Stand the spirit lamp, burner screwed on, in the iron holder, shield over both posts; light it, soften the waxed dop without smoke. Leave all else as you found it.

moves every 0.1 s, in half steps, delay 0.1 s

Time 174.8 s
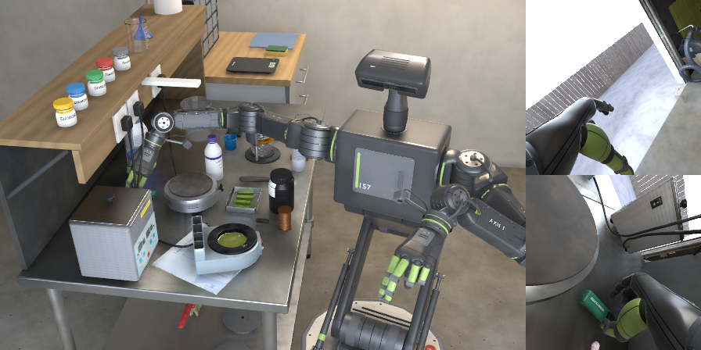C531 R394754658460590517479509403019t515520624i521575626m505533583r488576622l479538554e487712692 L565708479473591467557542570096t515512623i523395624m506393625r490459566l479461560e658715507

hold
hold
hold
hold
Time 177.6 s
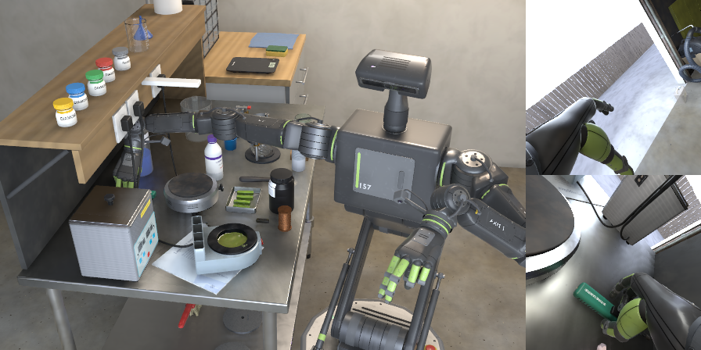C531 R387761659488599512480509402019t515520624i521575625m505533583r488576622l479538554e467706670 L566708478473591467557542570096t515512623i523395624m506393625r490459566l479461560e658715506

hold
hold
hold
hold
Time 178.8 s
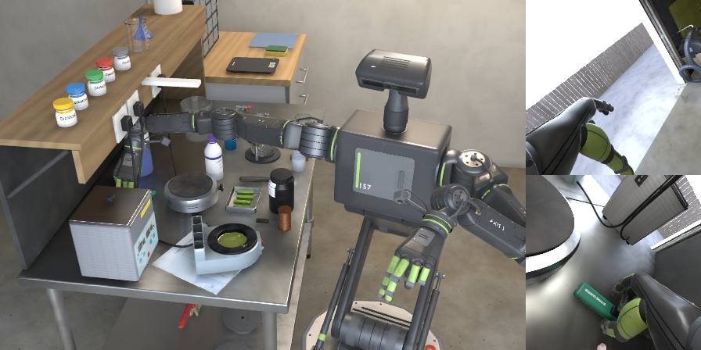C531 R387761659488599512480509402019t515520624i521575625m505533583r488576622l479538554e467706670 L566708478473591467557542570096t515512623i523395624m506393625r490459566l479461560e658715506

hold
hold
hold
hold
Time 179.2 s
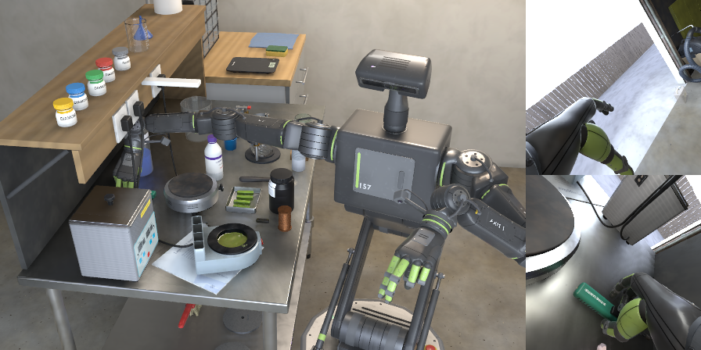C531 R387761659488599512480509402019t515520624i521575625m505533583r488576622l479538554e467706670 L566708478473591467557542570096t515512623i523395624m506393625r490459566l479461560e658715506

hold
hold
hold
hold
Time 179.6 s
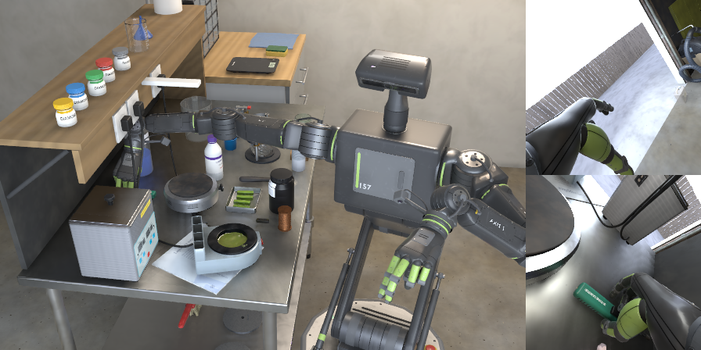C531 R387761659488599512480509402019t515520624i521575625m505533583r488576622l479538554e467706670 L566708478473591467557542570096t515512623i523395624m506393625r490459566l479461560e658715506

hold
hold
hold
hold
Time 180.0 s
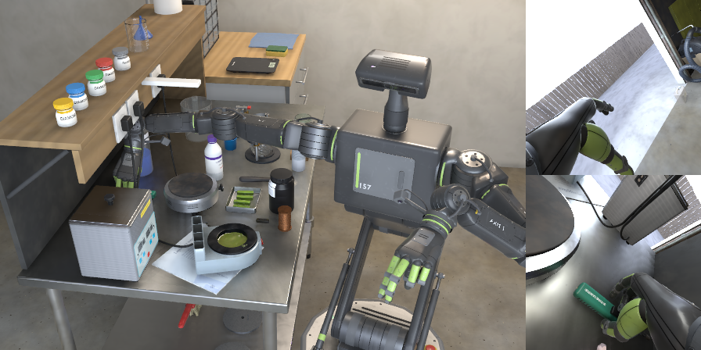C531 R387761659488599512480509402019t515520624i521575625m505533583r488576622l479538554e467706670 L566708478473591467557542570096t515512623i523395624m506393625r490459566l479461560e658715506

hold
hold
hold
hold
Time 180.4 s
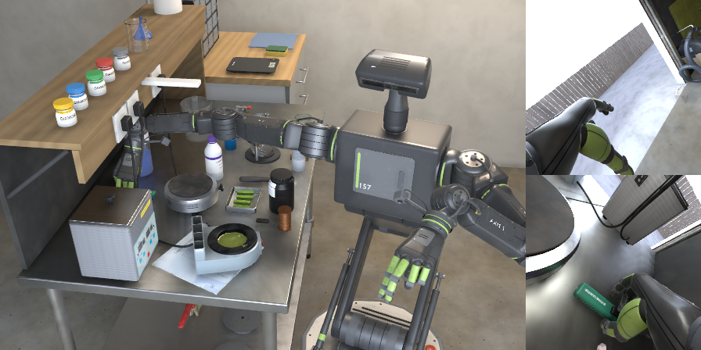C531 R387761659488599512480509402019t515520624i521575625m505533583r488576622l479538554e467706670 L566708478473591467557542570096t515512623i523395624m506393625r490459566l479461560e658715506

hold
hold
R501502503
R501500503
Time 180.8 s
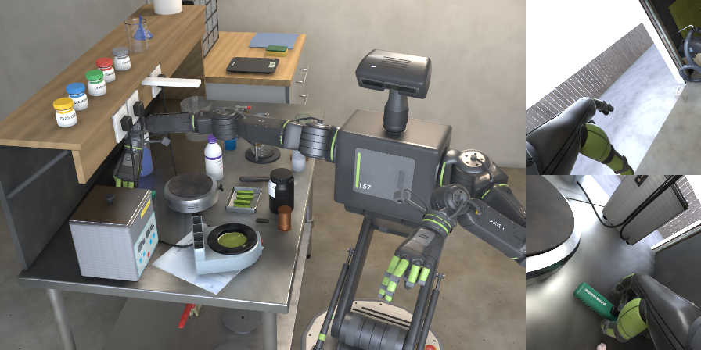C531 R387761659488599512480509402019t515520624i521575625m505533583r488576622l479538554e467706670 L566708478473591467557542570096t515512623i523395624m506393625r490459566l479461560e658715506

hold
R503500503
hold
hold
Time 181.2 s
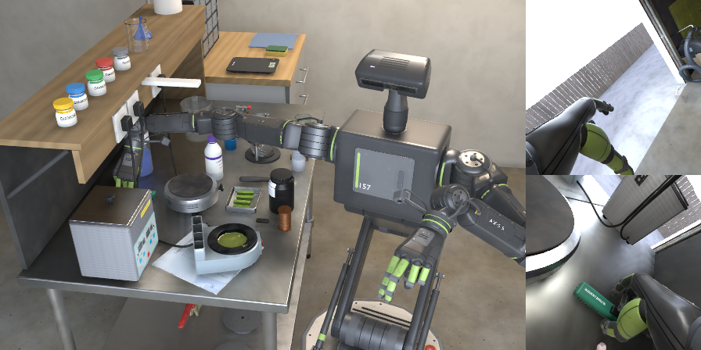C531 R387761660488599512480510402019t515520624i521575625m505533583r488576622l479538554e468706670 L565708478473591467557542570096t515512623i523395624m506393625r490459566l479461560e658715506

hold
hold
hold
Rt501509500r500492500
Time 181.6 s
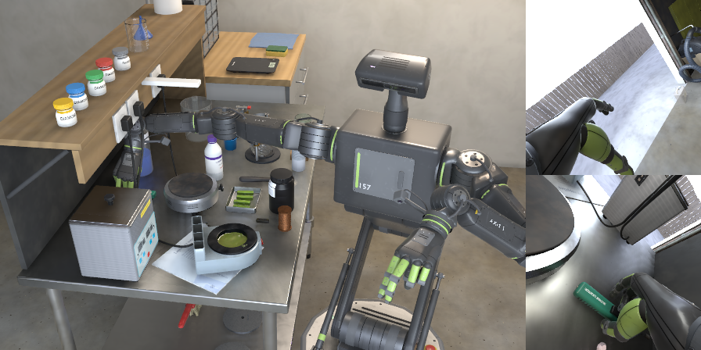C531 R387761660488598512480510403019t515520624i521575625m505533583r488576622l479538554e468706670 L566708478473591467557542570096t515512623i523395624m506393625r490459566l479461560e658715507

Rt501513500i500499500r498492500
Rt501513500i501495501r498492500
Rt501514499r500492499
Rt501516498r500492499
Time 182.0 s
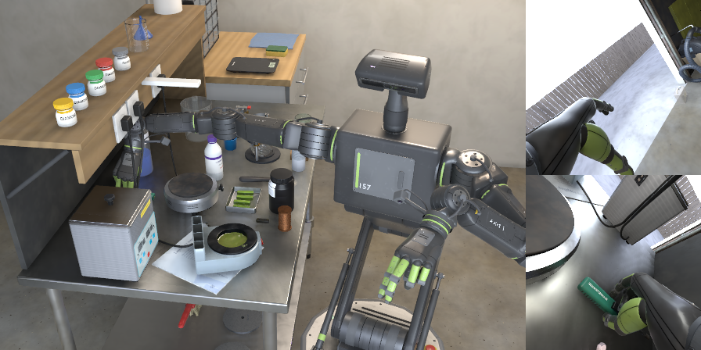C531 R387761660488598512480510402006t516532625i521574626m505533583r486568622l479538554e468706670 L566708478473591467557542570096t515512623i523395624m506393625r490459566l479461560e658715507

Rt501519495r501492499
Rt500522493r501491498
Rt499523493
Rt497523492i500495500
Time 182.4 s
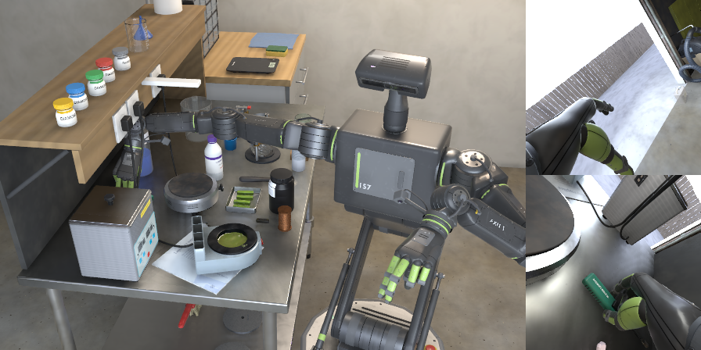C531 R387761660488598512480510403003t518536625i521575627m505533583r485566623l479538554e468706670 L566708479473591467557542570096t515512623i523395624m506393625r490459566l479461560e658715506

Rt496523492
hold
hold
hold
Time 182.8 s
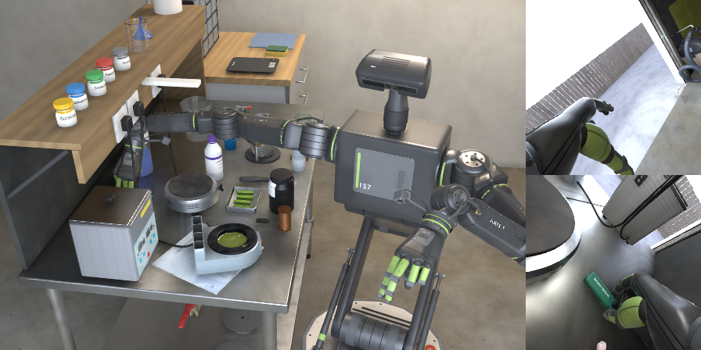C531 R387761660488599512480509403002t517538626i521576627m505534583r485567623l479538554e468706670 L566708479473591467557542570096t515512623i523395624m506393625r490459566l479461560e658715506

hold
hold
hold
hold
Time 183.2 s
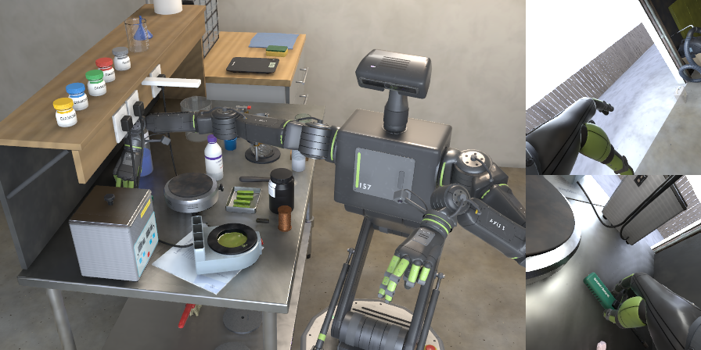C531 R387761660488599512480509403002t517538626i521576627m505534583r485567623l479538554e468706670 L566708479473591467557542570096t515512623i523395624m506393625r490459566l479461560e658715506

hold
hold
hold
hold
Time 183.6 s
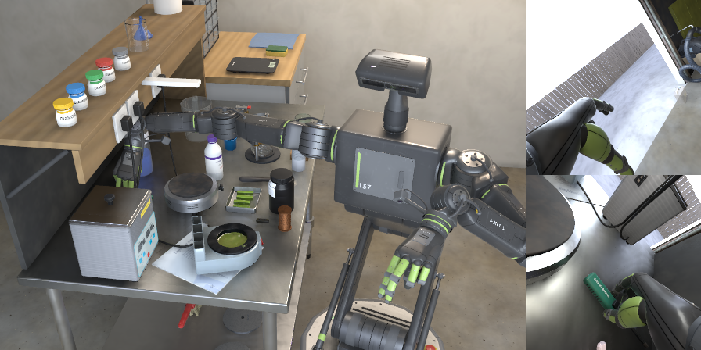C531 R387761660488599512480509403002t517538626i521576627m505534583r485567623l479538554e468706670 L566708479473591467557542570096t515512623i523395624m506393625r490459566l479461560e658715506

hold
hold
hold
hold
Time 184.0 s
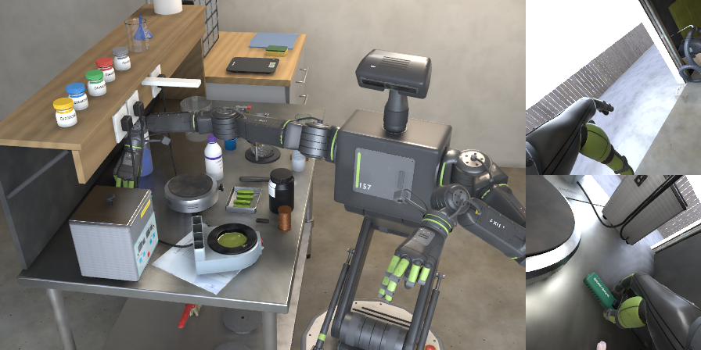C531 R387761660488599512480509403002t517538626i521576627m505534583r485567623l479538554e468706670 L566708479473591467557542570096t515512623i523395624m506393625r490459566l479461560e658715506

hold
hold
hold
hold
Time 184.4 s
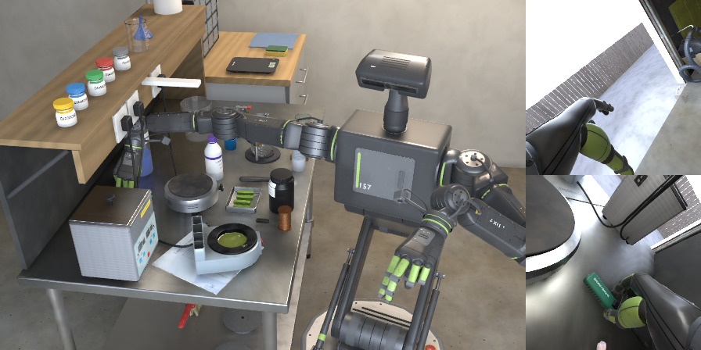C531 R387761660488599512480509403002t517538626i521576627m505534583r485567623l479538554e468706670 L566708479473591467557542570096t515512623i523395624m506393625r490459566l479461560e658715506

hold
hold
hold
hold
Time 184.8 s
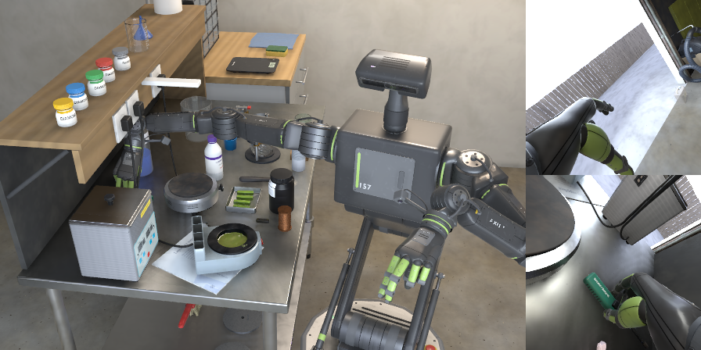C531 R387761660488599512480509403002t517538626i521576627m505534583r485567623l479538554e468706670 L566708479473591467557542570096t515512623i523395624m506393625r490459566l479461560e658715506

hold
hold
hold
hold
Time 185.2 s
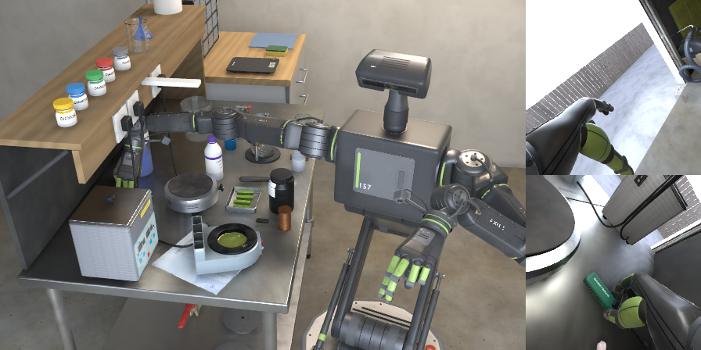C531 R387761660488599512480509403002t517538626i521576627m505534583r485567623l479538554e468706670 L566708479473591467557542570096t515512623i523395624m506393625r490459566l479461560e658715506

hold
hold
R510496491503504503500
R517488482504508508500
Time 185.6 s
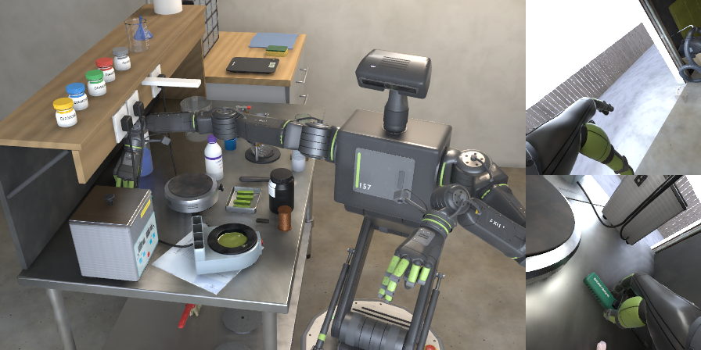C531 R388761660488598512480510403002t517538626i521576627m505534583r485567623l479538554e468706670 L566708479473591467557542570096t515512623i523395624m506393625r490459566l479461560e658715506

R519480481504510512500
R519474481502510513500
R517472482503510516500
R514472484504510520500
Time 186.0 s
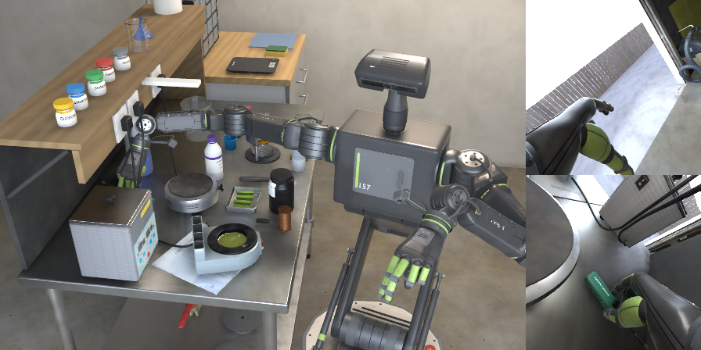C531 R391757656481597516472510405002t518539625i521578627m505534583r485567623l479538554e476709681 L566708478473591467557542570096t515512623i523395624m506393625r490459566l479461560e658715507

R513472486504512527500
R512470489502512532500
R511468491502512537500
R515462494503510535500
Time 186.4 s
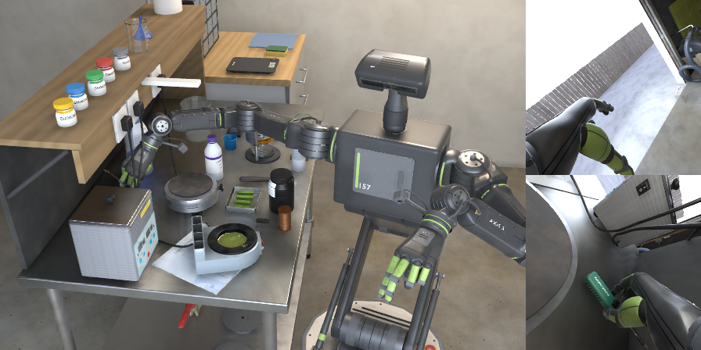C531 R392751654462590521462506408002t518539625i521578627m505534583r485567623l479538554e485710690 L565708478473591467557542570096t515512623i523395624m506393625r490459566l479461560e658715507

R528448499499506527500e548508533
R541436503497504522500e552510532
R552432503496504518500e555508531
R556436496495502515500e549506525
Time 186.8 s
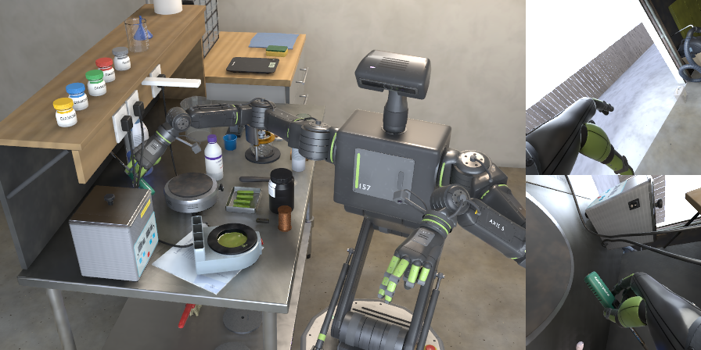C531 R398739654446581523457497410002t518539625i521578627m505534583r485567623l479538554e496712698 L565708479473591467557542570096t515512623i523395624m506393625r490459566l479461560e658715506

R564452479500498506500e540502520
R570470460504494499500e527496513
R575484447506492494500
R579492440507490492500
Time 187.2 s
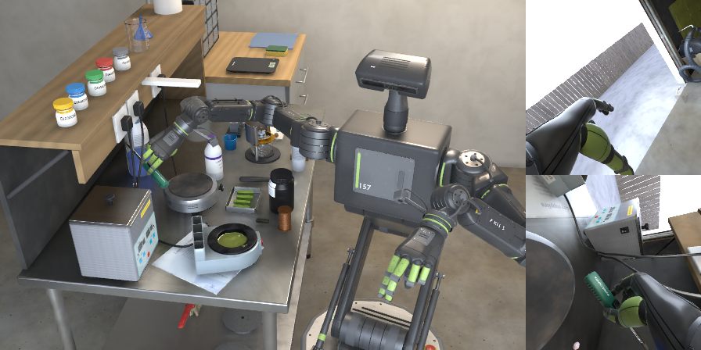C531 R414730647443579522460497409002t518539625i521578627m505534583r485567623l479538554e506711703 L566708479473591467557542570096t515512623i523395624m506393625r490459566l479461560e658715506

R582494439509490492500e507484504
R580492438507490492500e496490499
R577488433506486489500e485486495
R573484428503482486500e473486491
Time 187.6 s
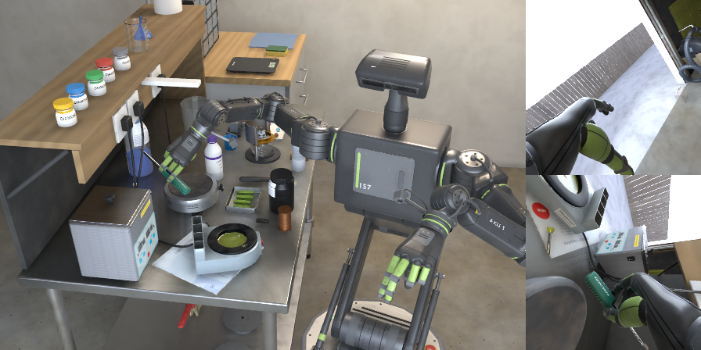C531 R429729635445581522466503406002t518539625i521578627m505534583r485567623l479538554e506709703 L566708479473591467557542570096t515512623i523395624m506393625r490459566l479461560e658715506

R568478424501478484500e461486485
R565474421500474481500e448484474
R562470417498472480500e439486467
R561472419498472480500e436488459
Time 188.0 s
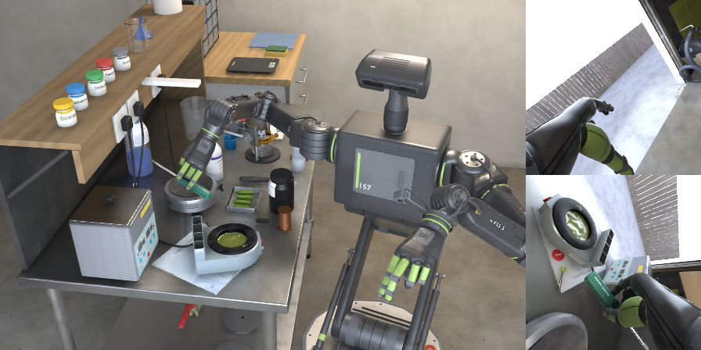C531 R445724616453587513486507401002t518539625i521578627m505534583r485567623l479538554e495705698 L566708479473591467557542570096t515512623i523395624m506393625r490459566l479461560e658715506

R563472420498472480500e435486455
R564472418498474480500e433484450
R563476420498476482500e433488442
R565478419497478484500
